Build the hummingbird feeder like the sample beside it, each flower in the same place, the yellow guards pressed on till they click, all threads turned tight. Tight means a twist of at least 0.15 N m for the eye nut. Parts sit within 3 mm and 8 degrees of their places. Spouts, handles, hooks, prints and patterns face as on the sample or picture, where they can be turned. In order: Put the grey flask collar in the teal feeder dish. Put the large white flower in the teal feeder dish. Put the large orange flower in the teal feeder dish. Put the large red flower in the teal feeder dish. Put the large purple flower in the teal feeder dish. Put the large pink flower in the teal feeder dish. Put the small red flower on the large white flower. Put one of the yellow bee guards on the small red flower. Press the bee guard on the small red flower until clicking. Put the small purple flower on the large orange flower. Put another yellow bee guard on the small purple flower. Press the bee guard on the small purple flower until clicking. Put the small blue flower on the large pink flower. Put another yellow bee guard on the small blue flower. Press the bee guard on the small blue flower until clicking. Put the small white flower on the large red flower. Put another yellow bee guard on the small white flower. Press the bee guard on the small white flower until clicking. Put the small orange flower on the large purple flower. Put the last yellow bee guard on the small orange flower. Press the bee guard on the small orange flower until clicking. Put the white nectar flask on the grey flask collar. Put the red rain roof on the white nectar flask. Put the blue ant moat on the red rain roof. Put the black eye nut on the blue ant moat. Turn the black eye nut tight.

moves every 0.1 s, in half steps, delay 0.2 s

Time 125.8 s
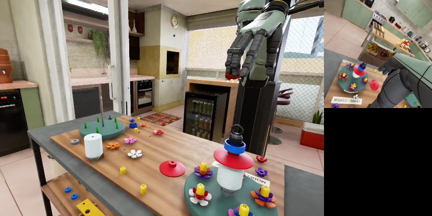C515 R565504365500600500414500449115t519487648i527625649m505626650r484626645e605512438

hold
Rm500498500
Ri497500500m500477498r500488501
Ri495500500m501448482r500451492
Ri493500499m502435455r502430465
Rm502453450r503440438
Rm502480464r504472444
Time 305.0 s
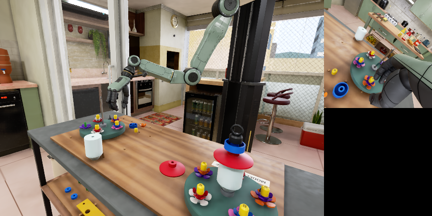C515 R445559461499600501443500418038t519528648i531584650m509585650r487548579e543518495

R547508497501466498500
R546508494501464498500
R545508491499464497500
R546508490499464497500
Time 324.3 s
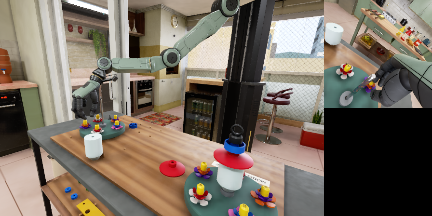C515 R410563434500600500436500423018t520537648i530572648m508575650r487548579e508492480

R506556505i501509504
R507544508i502512505
R509522509i502514506
R508504506i502516506
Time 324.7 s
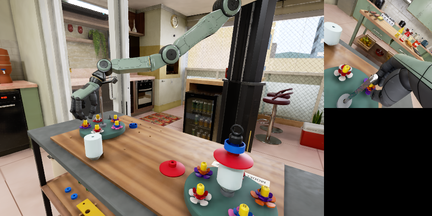C515 R409564433498600498436497423015t520537648i530566646m508575650r487548579e506490480

R505490503i502515505
R503488490i502513504
R498496470i501506501
R497510467t499503500i499490498m500497500
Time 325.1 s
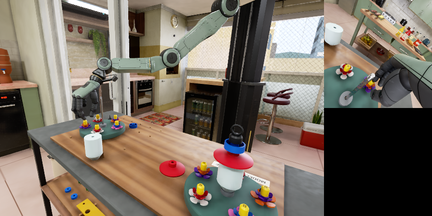C515 R410562434500600500436500423023t520537648i532583652m508575650r487548579e508493480

R497526483t499504500i499484497m500495500
R499528497i499487498
R500514500t500503500i499492499m500495500
R502504501t500503500i500495500m500495500
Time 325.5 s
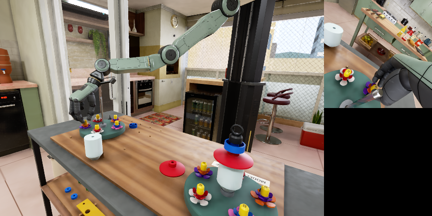C515 R409566429500600501436501423011t519540648i531570650m508571650r487548579e506489477

R502502501i499500500m499500500
R502502501i499498499m499498499
R502498501t501506498i499496498m499496498r500500497
R499496502t501508497i499494498r500500496
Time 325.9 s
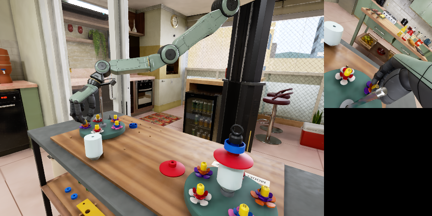C515 R410566429500600500436500423008t519542649i530569650m508569650r487548579e506489477

Rt501505498i499496498m500496498
Rt501506498i499496498m500496498r500500497
Rt501507498i499495498m500496498r500500497
Rt501508498m500495498r500500497
R500498500t500504499i500497499m500498499r500500499
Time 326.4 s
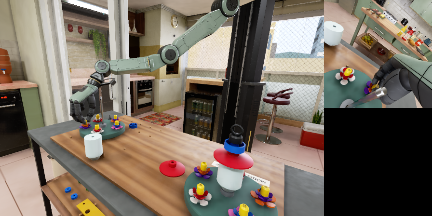C515 R409566429500600501436501423007t519543648i530568649m508569650r487549575e506489477

R500500500t500499500i499500500m500501500r500500502
Ri500501500
Rt500499500i500501500m500501500
R503490499t500499500i500501500m500501500
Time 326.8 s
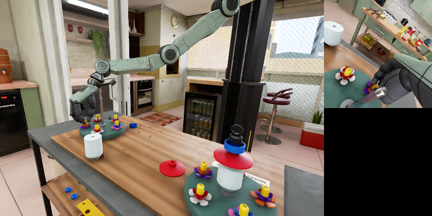C515 R409566429500600500436500423008t519542648i531569650m508569650r487548574e506489477

R505472496t500499500i500502500m500502500
R514462476t500497500i500504500m500504500
R529466452i500505500m500505500r500500502
R542476431t500497500r500500504
